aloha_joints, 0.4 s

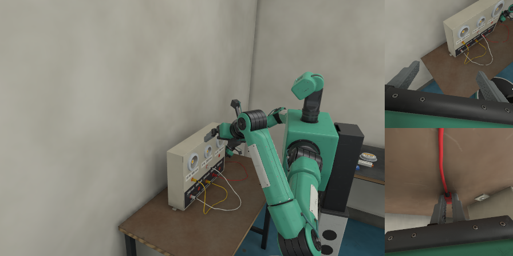R joints 41 73 -77 83 109 -23 -43, 569 -527 16, 51 29 -81, -51 86 -1, 12. L joints 14 81 42 123 -61 90 -18, 387 386 615, 56 -54 -63, -81 -54 -25, 110. Torso joints 740. Camera 206 1312 1048, 28 -88 -38, -95 -31 1
[0.242, 1.409, 0.738, 2.150, -1.057, 1.563, -0.318, 1.00, 0.719, 1.274, -1.344, 1.441, 1.894, -0.398, -0.748, 0.11, 0.740]

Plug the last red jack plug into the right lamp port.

[0.243, 1.406, 0.741, 2.151, -1.056, 1.567, -0.316, 1.00, 0.773, 1.362, -1.415, 1.606, 1.633, -0.344, -0.394, 0.00, 0.741]
